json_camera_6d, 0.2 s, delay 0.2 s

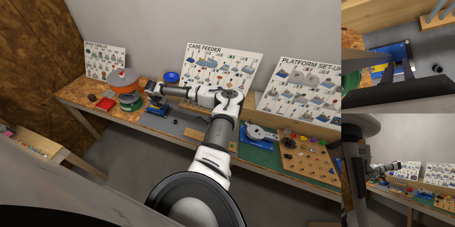R -62 -56 830, 14 32 94, 93 29 -24, 23. Base. Camera 674, 0 -64 -77
{"arm": {"position": [-0.062, -0.056, 0.830], "rotation": [0.346, -0.902, 0.257, 0.927, 0.286, -0.241], "gripper": 0.023}, "base": [0.000, 0.000, 0.000]}

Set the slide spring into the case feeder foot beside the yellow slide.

{"arm": {"position": [-0.060, -0.052, 0.834], "rotation": [0.345, -0.903, 0.255, 0.928, 0.287, -0.239], "gripper": 0.021}, "base": [0.000, 0.000, 0.000]}
